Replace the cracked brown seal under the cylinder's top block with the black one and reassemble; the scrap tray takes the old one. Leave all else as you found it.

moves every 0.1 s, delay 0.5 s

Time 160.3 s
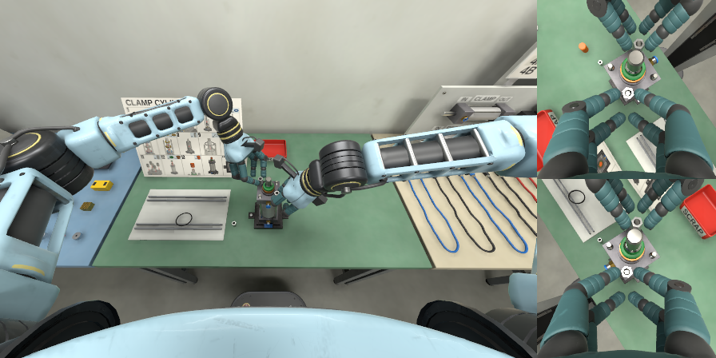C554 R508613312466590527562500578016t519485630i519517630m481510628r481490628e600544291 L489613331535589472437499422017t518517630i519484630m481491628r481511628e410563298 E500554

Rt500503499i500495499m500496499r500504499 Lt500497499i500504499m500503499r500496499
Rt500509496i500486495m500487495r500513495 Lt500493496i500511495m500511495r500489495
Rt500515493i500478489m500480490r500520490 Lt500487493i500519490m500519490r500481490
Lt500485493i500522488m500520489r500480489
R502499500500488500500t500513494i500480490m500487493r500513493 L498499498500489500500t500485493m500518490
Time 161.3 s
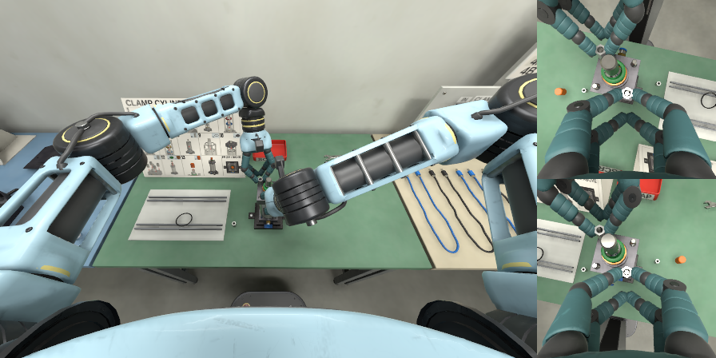C554 R505613310491589545598500521007t518489631i519512631m481506628r481494628e582544301 L492614332509589455402500479007t518513630i519489630m481495628r481506628e431562304 E500554

R505499510500445502500t500505498i500491496m500495497r500505497 L495498489499445499500t500492497i500511495m500509495r500491495
R503499507500466502500t500499500i500499500m500500499r500500499 L497498492499466498500t500500501i500499500m500500499r500499500
R500499501501497501500t500497500i500501500m500502500r500498500 L500499498499497499500t500502500i500498500m500498500r500502500
R498499494501527500500t500496500i500504500m500504500r500496500 L503499504499528500500t500504500i500497500m500496500r500504500
R495500490501549500500t500494500i500507500m500508501r500492501 L505500508499550500500t500504500i500497500r500504500
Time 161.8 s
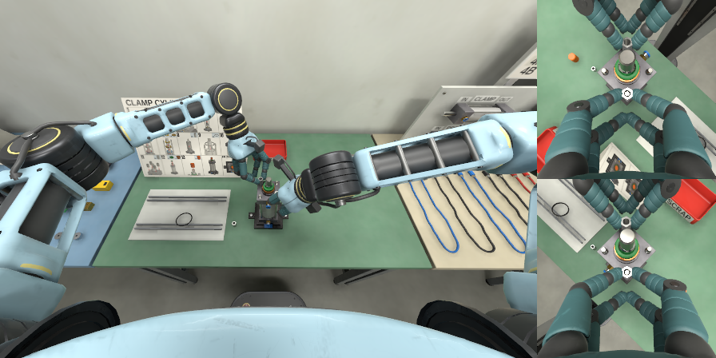C554 R508613312470590532572499569007t518489630i519513631m481506629r481494629e600544291 L490614331530590468428500431007t518512630i519489630m481495628r481506628e411562299 E500554

R493500489500561500500m500509501r500491501e469491523 L508500509499561500500t500503500
R490499490501565501500i500503500m500508502r500492502e454493531 L510499508499565499500t500501500i500497500m500494501r500506501
R488498492502566501500m500506501r500494501e441495535 L512499506500566499500t500501500i500497500m500492502r500507501
R489498493502555501500t500504500i500495500m500498501r500502501e445499529 L510499503500555499500t501497501i500503501m500499503r500500502
R492498496502535501500m500497501 L506499500500535500500i500503501m500500502r500499502
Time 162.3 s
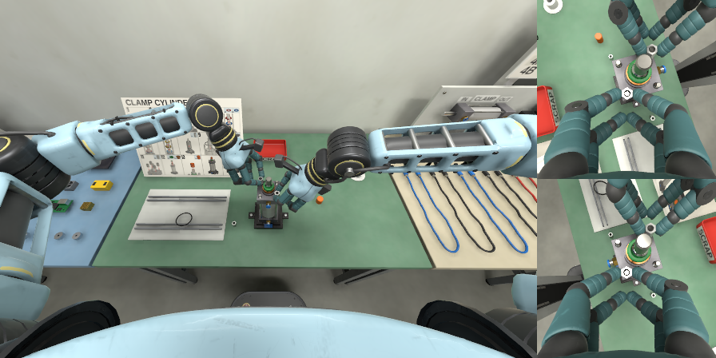C554 R509613314458590515534500594013t519486631i519515631m481508629r481492629e604545288 L488613329542589485466500406012t518515630i519486630m481493628r481508629e402562294 E500554

Rt500504500i500495500 Lt500496500m500502501
R498499498501506500500t500504500i500495500m500496500r500504500 L501499498t500497500i500502500m500501500
Rt500501500i500499500m500499500r500501500 Lt500495498i500507497m500507497r500494497
Rt500504498i500493497m500492497r500507497 Lt500490496i500515493m500516493r500485493
Rt500510496i500484493m500484493r500516493 Lt500485492i500523488m500523488r500478488
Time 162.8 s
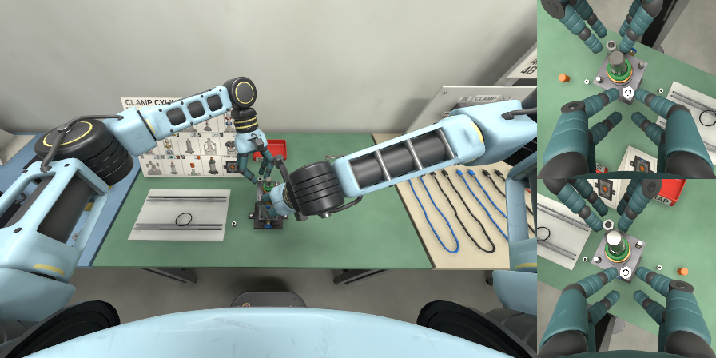C555 R506613311485590542594500535021t519482631i519519631m481517630r481483631e587542298 L492613332516589457406500466018t518517631i519483630m481486630r481515630e426562304 E500554

Rt500515493i500475488m500476488r500523488 Lt500484493r500481490
R503499499500488500500i500476488m500482490 L498499498500488500500i500522489
R506499501500468500500t500515493m500483490 L494499497501468500500e466502493
R510499503500449500500 L491499494501449500500e447502487
R511499505500438500500 L489499492500438500500e437500480
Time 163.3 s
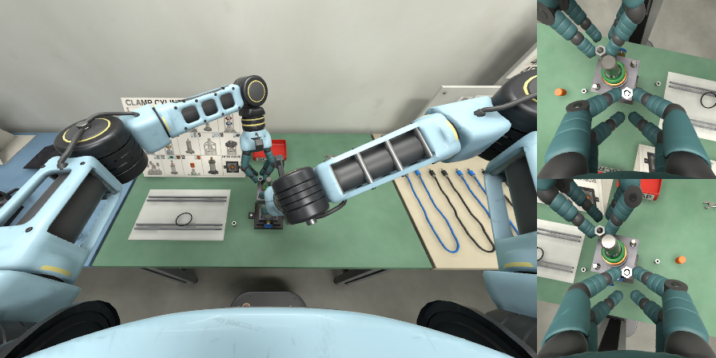C554 R505613311491589545598500521011t519487630i519514631m481512631r481488630e582542301 L492613332509589455402499480009t519513631i519488630m481493629r481508629e431562305 E500554

R510499508500434500500t500514494i500476488 L490499490500434500500
R508499510500433501500 L492499488499433499500
R505499509500446502500t500507497i500487495m500491496r500509496 L495499489499445499500t500492497i500511495m500509496r500491496
R503499506500467502500t500499500i500499500m500500501r500499500 L497499492499466499500t500499500i500499500m500499500r500500499
R500499500501497501500t500497500i500502500m500502500r500498500 L500499498499497499500t500502500i500498500m500498500r500502500
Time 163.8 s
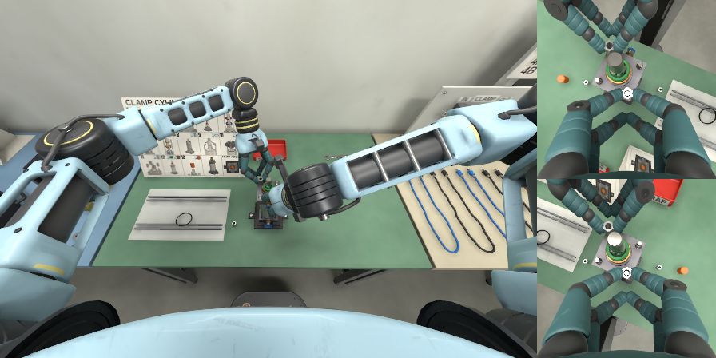C554 R507613311479589540588499547007t519489630i519512630m481505628r481495628e591542297 L491613331520589460412500453007t519513630i519489630m481495628r481506628e422562303 E500554

R498500494501527500500t500496500i500504500m500504500r500496500 L503499504499528500500t500504500i500496500m500496500r500504500
R495500490500549500500t500495500i500505499m500508500r500493500 L505500508500550500500t500505500i500497500m500496500r500504500
R493499489500560500500i500506500m500509502r500491502 L508500509500561500500i500497500
R490499490501565501500t500497501i500503500m500508502r500492502e455493531 L510500508499565499500t500501500i500497500m500494501r500505501e564498527
R488498492502566501500t500498501m500506502r500494502e441495535 L512499505499566500500t500501500i500497500m500493502r500506502
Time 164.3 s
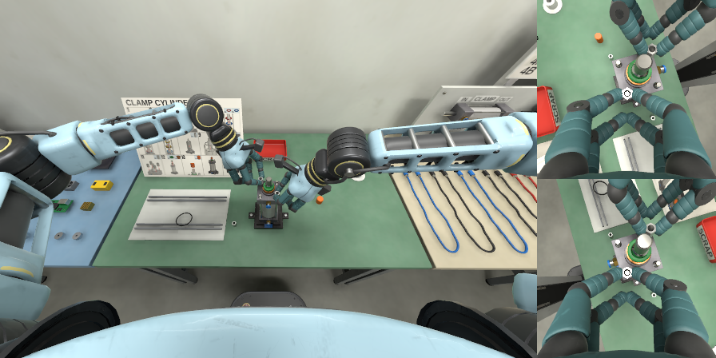C554 R509613314457589512526500597008t519488630i519513631m481506629r481494628e604544288 L488613329543589488474500403008t518513630i519488630m481494628r481507628e401561293 E500554

R489498494502556501500t500503501i500496501m500497501r500502502e443496529 L510499503500555500500t500496501i500503501m500500503r500501503
R492498496502535501500i500496500m500496500r500503501e462499518 L507498500500535500500i500503501m500501502
Rt500505500i500495500m500495500r500504500 Lt500496500m500503501r500497501
Rt500505500i500495500m500497500r500504500 Lt500497500i500502500m500501500r500499500
Rt500501500i500499500m500499500r500501500 Lt500495498i500507497m500507497r500493497
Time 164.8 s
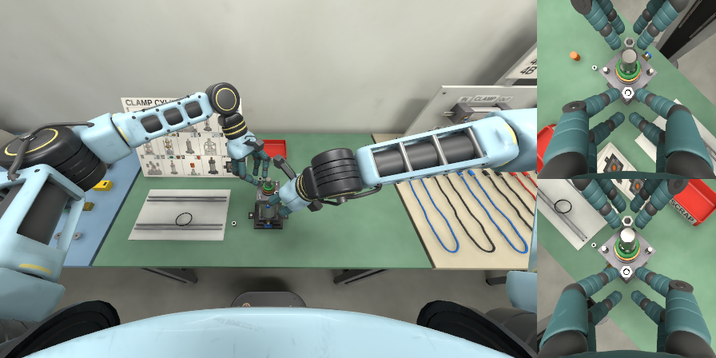C554 R508613312472590533576500565021t519482630i519519631m481515630r481485630e596542293 L490613331529589465424499435018t518518631i519484630m481489629r481512628e415563301 E500554

Rt500504498i500493497m500493497r500507497 Lt500489495i500515493m500515493r500485493
Rt500510495i500484493m500484493r500516493 Lt500484492i500522489m500523488r500478488
Rt500515493i500476488m500477488r500523488 Lt500484492i500522488m500519489r500481489
R503499499500489499500t500514493i500476488 L498499499500488500500i500522489r500482490
R507499501500469499500t500514493r500518490 L494499497501468500500
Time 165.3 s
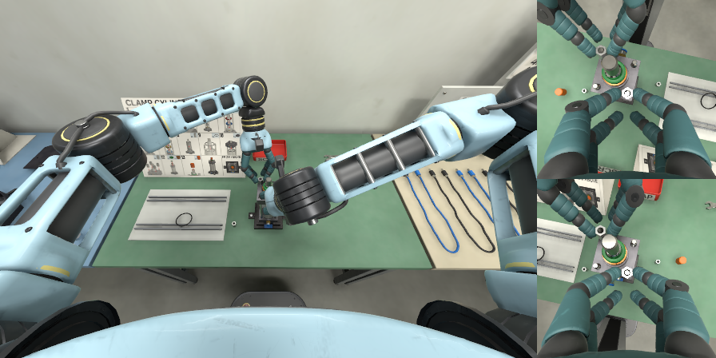C554 R505613310490589545598500521012t519487631i519515631m481512631r481487631e582541300 L492613332509589455402500479013t518515631i519486631m481488631r481513631e431561305 E500554

R510499503500450500500 L491499495501449500500
R511499505500438500500 L489499492500438500500
R510499508500434501500 L490499490500434500500e436499474
R508499510500433501500 L492499488499433499500
R505498509500445502500t500507498i500488495m500491496r500509496 L494498489499444499500t500492497i500511495m500509496r500491496
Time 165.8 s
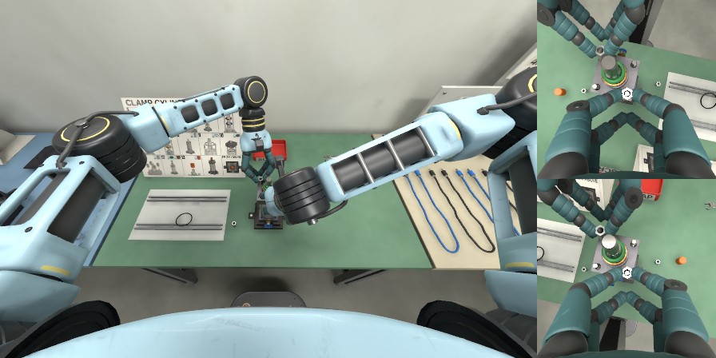C554 R505613311489589544597500524007t519489630i519512630m481505628r481494628e582541300 L492613332510589455403499477007t518512630i519489630m481495628r481506628e430561304 E500554

R503499506500466502500t500499500i500499500m500499500r500499500 Lt500499500i500499500m500499500r500499500
R500499500501496501500t500498500i500502500m500502500r500498500 L500499498499496499500t500502500i500498500m500498500r500502500
R498500494501527500500t500496500i500504500m500504500r500496500 L503499504499527500500t500504500i500496500m500496500r500504500
R495500490500549500500t500495500i500506500m500509501r500493501e482487512 L505500508499549500500t500504500i500496500m500496500r500504500
R493500489500561500500t500494501i500506500m500510502r500491502 L508500509499561500500i500497500m500497500
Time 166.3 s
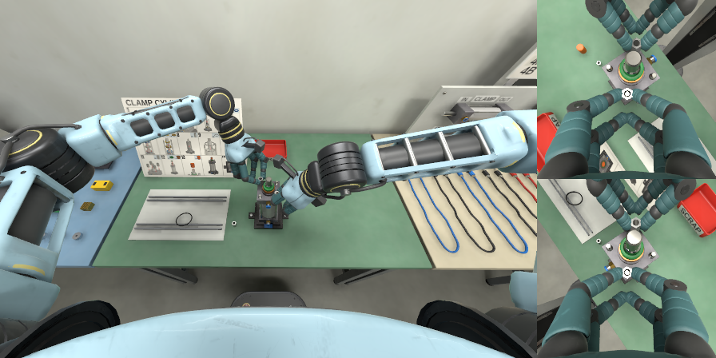C554 R509613313462590522549499587007t519489629i519512630m481505628r481494628e602542289 L489613330538590478450500414007t518512630i519489630m481495628r481506628e406562296 E500554

R491499490501565501500t500496501i500503500m500509502r500492502 L510499508499565499500i500498500m500494501r500506501
R488498492502567501500 L511499505499566499500t500501500i500498500m500493501r500507501
R489498494502556501500t500504501i500496501m500497501r500503501 L510499502500555499500t500497501i500503501m500500502r500500502e558494515
R492498495502535501500t500505500i500496500m500496500 L507499500500535500500i500503501m500501502r500499502
Rt500505500i500495500m500495500r500505500 Lt500496500
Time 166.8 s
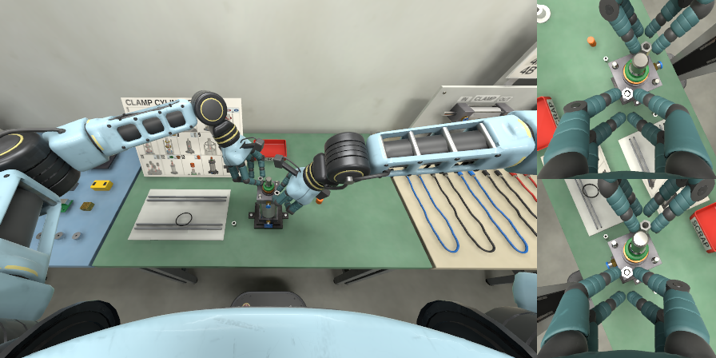C554 R509613313461590521548500588016t519485630i519517631m481510629r481490629e602542289 L489613330539590478452499412015t518516630i519485630m481491629r481510629e406562296 E500554

Rt500505500i500494500m500496500r500504500 Lt500497500i500502500m500500501
Lt500495498i500507497m500507497r500493497
Rt500505498i500493497m500493497r500507497 Lt500489496i500515494m500515493r500485493
Rt500510495i500485493m500485493r500516493 Lt500484493i500522489m500523488r500478488
Rt500512494i500482491m500484492r500517491 Lt500484492i500522488m500519489r500481489
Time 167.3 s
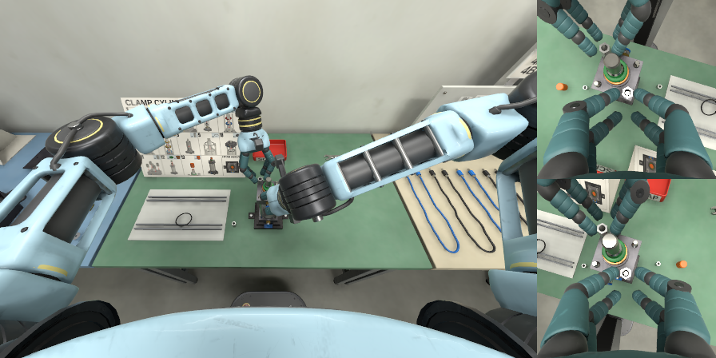C555 R506613311489589544597500525017t519484631i519517631m481515631r481485631e583540299 L492613332511589455403500475015t518516631i519485631m481487631r481514631e429561304 E500554

R502499500500489500500t500510496i500485493m500490495r500511495e511495494 L498499498501488500500t500483492i500522488m500518490r500482490
R506499502500469499500i500484493m500489495r500511495 L494499497501468500500
R510499504500450500500t500510495i500483492r500512494 L491499495501449500500
R511499506500438500500 L489499492500438500500
R510499508500434501500t499510496 L490499490499434500500e437501474
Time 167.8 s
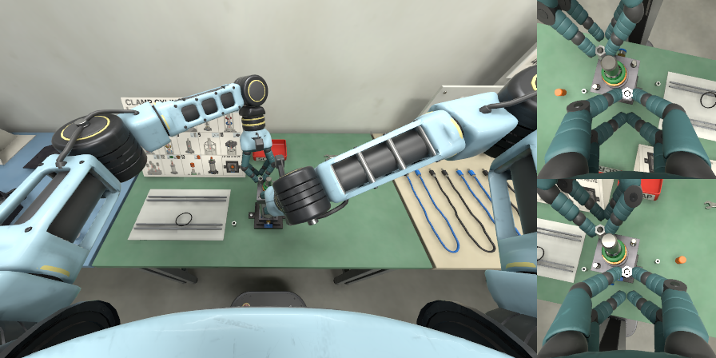C554 R505612310490589545598500521008t519489631i519513631m481507629r481494629e582540300 L492613332509589455402499480007t518513631i519489630m481495628r481506628e431561305 E500554

R508499511500433501500t499511496i500482492m500487494r500513494 L492499488499433499500e443496472
R505498510500445502500t500506498i500490496m500493497r500507497 L495499489499445499500t500492497i500512495m500509496r500491496
R502498506501466502500t501500500i500499500m500501500r500499500 L497499492499466498500t500499500i500499500m500500499r500500499
Rt501498500i500502500m500502500r500498500 L499499496t500502500i500498500m500498500r500502500
Rt500496500i500504500m500504500r500496500 Lt500504500i500496500m500496500r500504500
